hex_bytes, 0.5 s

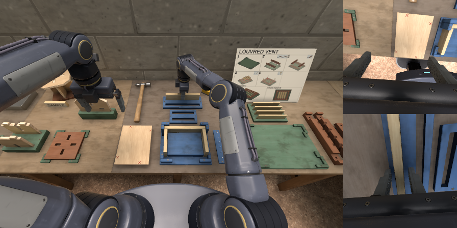R 67 652 622, 0 100 0, 0 0 -100, 32. L -231 414 333, 0 100 0, 100 0 0, 110. Base. Head 0 53. Camera 700, 0 80 60, 100 0 0

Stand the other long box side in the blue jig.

8047FF80A800800800FFF800800800800800800000800800800800800
